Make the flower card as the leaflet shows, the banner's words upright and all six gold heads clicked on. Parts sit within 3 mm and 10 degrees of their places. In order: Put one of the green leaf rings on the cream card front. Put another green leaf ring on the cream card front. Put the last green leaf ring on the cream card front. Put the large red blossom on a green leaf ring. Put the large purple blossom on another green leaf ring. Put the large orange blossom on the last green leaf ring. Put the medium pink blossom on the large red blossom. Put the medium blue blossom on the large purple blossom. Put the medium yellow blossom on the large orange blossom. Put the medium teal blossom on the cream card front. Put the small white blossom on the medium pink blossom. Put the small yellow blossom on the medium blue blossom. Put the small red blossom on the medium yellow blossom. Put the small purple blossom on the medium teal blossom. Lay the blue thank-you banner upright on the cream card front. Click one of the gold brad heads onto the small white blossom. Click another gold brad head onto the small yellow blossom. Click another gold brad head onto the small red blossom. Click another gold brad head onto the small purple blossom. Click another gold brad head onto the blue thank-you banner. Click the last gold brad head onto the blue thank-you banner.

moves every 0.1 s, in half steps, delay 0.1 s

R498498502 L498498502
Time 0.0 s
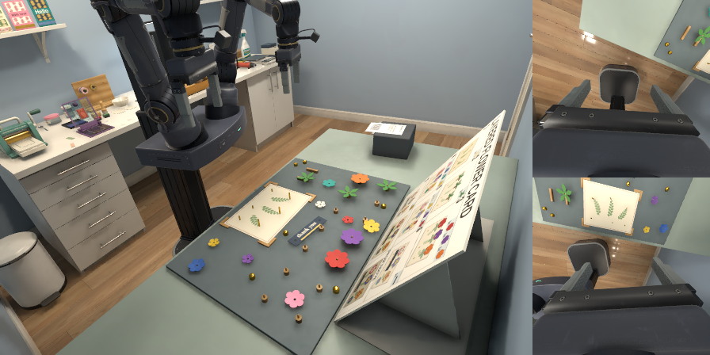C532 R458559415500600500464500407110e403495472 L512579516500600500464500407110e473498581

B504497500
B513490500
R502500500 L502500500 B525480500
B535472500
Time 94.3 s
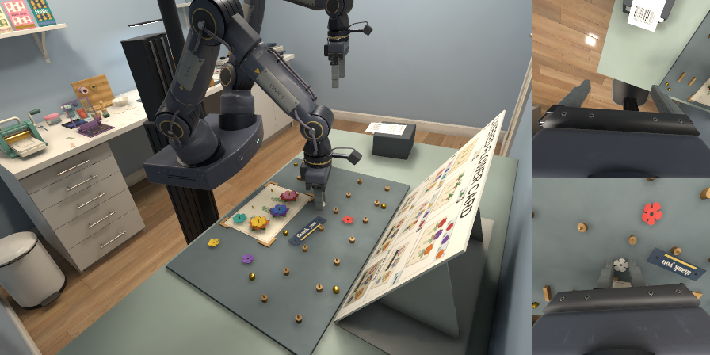C532 R520630414500600500469500405026e471513433 L551579515500600500464500407110e494497563

hold
R500488502
R498468502
R494452503500504500500
R481450508500510500500
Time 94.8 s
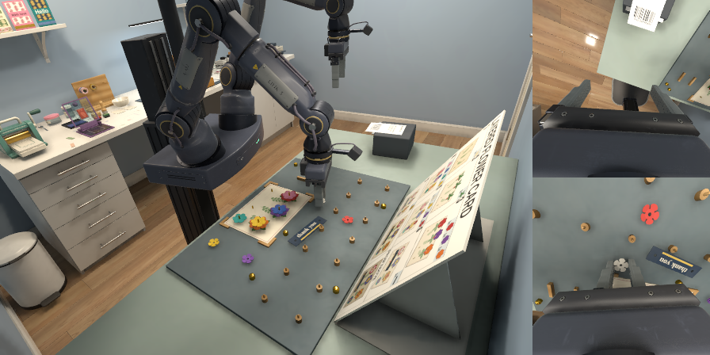C532 R520626414500600500469500405026e469511433 L551579515500600500464500407110e494497563

R466456517500516500500
R450462524500520500500
R439476529500520500500e456466524
R435490532500518500500
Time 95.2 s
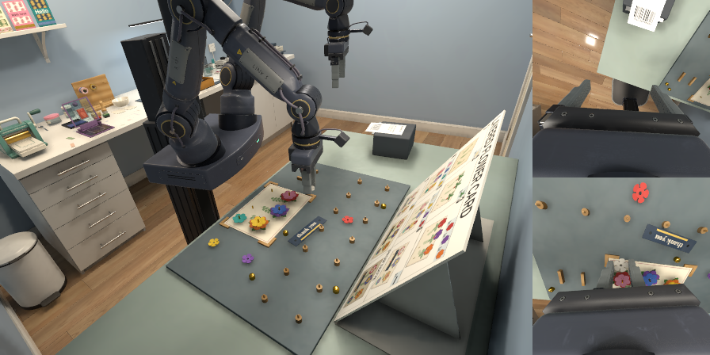C532 R512617418500600499458500409026e461504437 L551579515500600500464500407110e494497563

R441506529500518500500
R450516524500518500500
R464520517502514500500
R481518508
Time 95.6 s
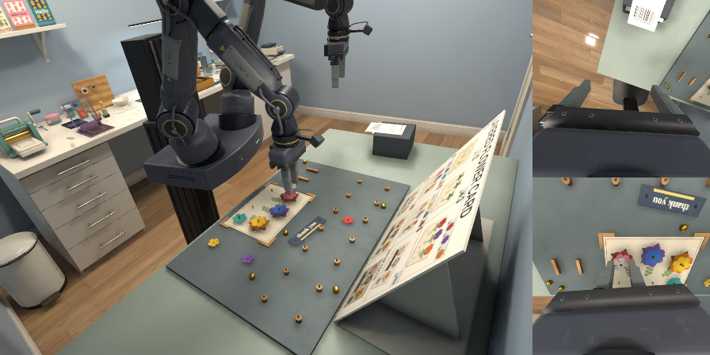C532 R501619424500600499446500416026e454500440 L551579515500600500464500407110e494497563

R492512503500502502500
hold
R498500502
hold
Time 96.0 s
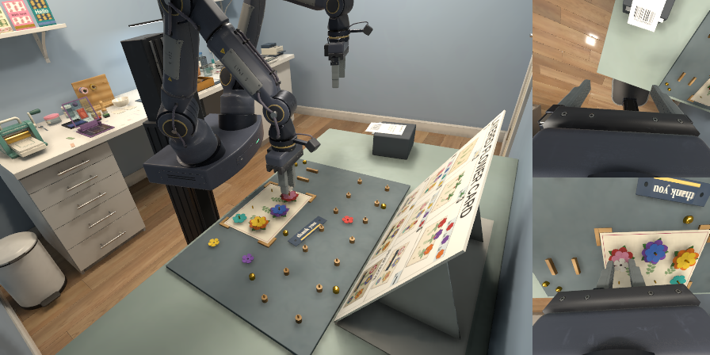C532 R500622424499600500445499417026e455500440 L551579515500600500464500407110e494497563

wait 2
R500502500500502498500
R500506500500504498500
R498508500
R498510500500502500500
R498510500
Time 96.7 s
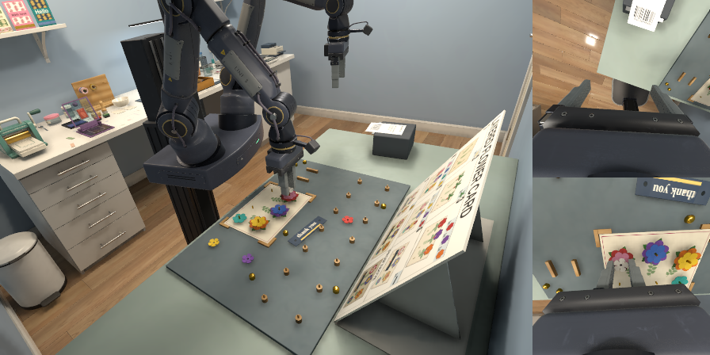C532 R500623424500600500443500418026e456501440 L551579515500600500464500407110e494497563

R498510502
R498510502
hold
R498502500
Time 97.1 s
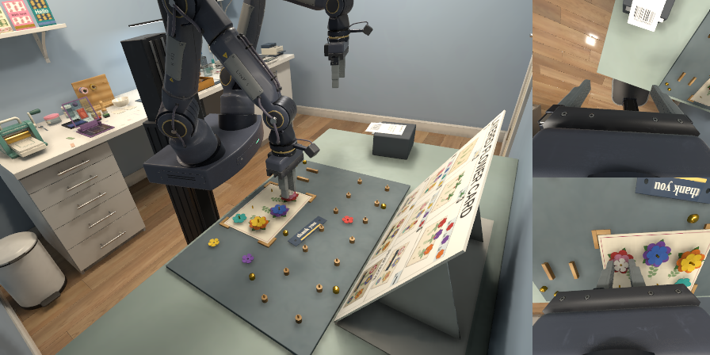C532 R500625424500600500443500418026e458502440 L551579515500600500464500407110e494497563

hold
hold
R498500502500500500512
hold
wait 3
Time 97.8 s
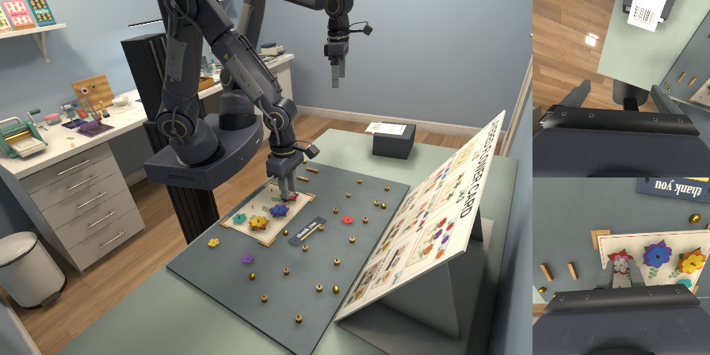C532 R500626424500600500443500418026e458502439 L551579515500600500464500407110e494497563

hold
R500496500
R500488500
R496476498
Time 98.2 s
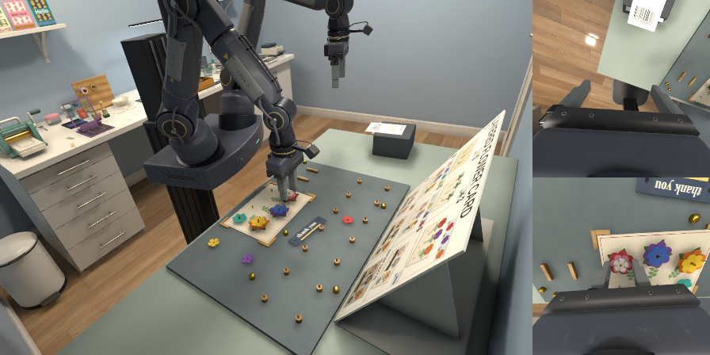C532 R500625424500600500443500418038e458502439 L551579515500600500464500407110e494497563

R475468484500498500500
R451468466
R428472447500498500500
R417480438
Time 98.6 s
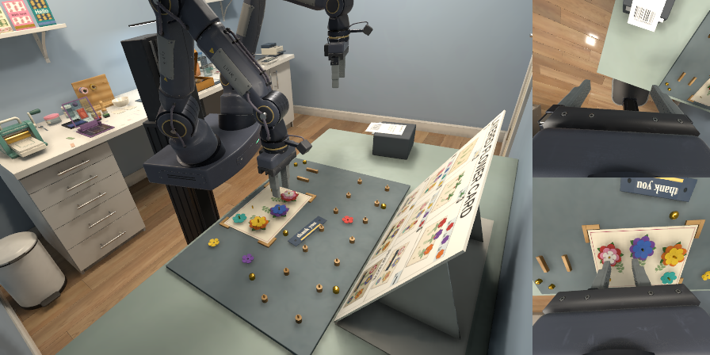C532 R493620419500600500444500417038e451499438 L551579515500600500464500407110e494497563

R410486432500498500500
R410492432500496500500
R410498432
R410504434498498502500
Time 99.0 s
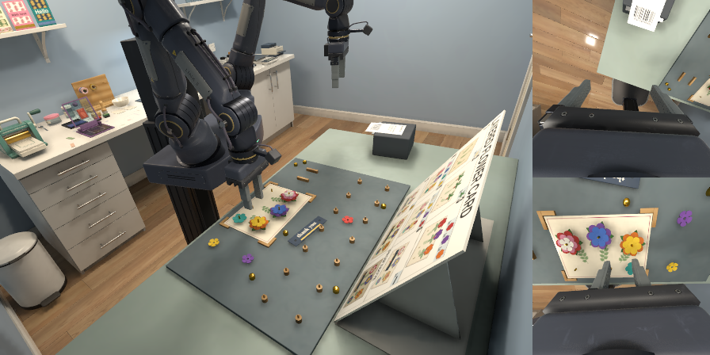C532 R475617405501600500446501416038e437497434 L551579515500600500464500407110e494497563

R410510434498498502500
R412516434500496502500
R430518448500496500500
R453518464
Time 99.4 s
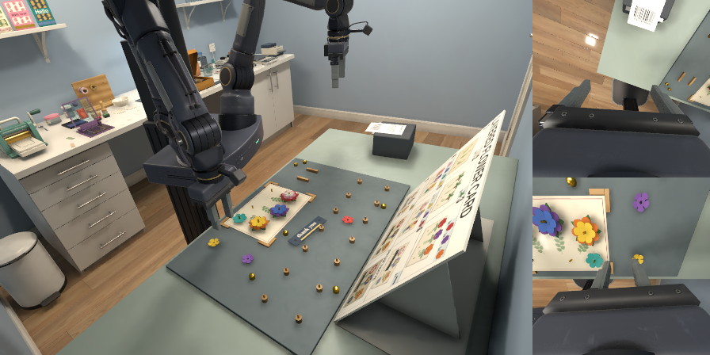C532 R457620392500600500447500415038e431498431 L551579515500600500464500407110e494497563

R474514482
R485512491
R492506497
hold
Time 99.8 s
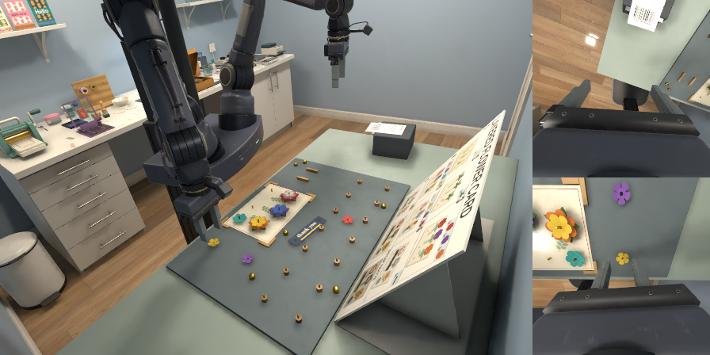C532 R451623388500600500448500415038e431499427 L551579515500600500464500407110e494497563

hold
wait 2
R500510500
R498522498
R498528500
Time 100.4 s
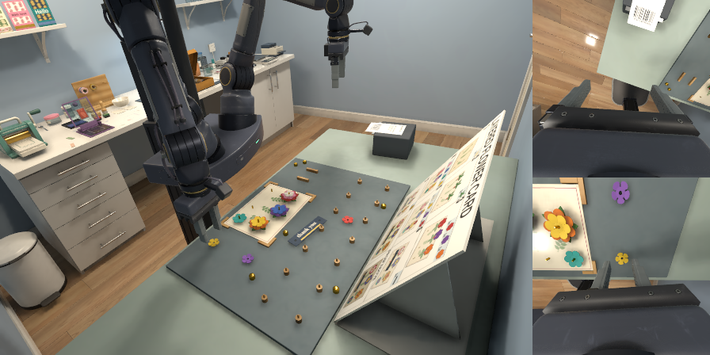C532 R451624388500600500448500415038e432500427 L551579515500600500464500407110e494497563

R498526500
R500518502
R500510502
hold
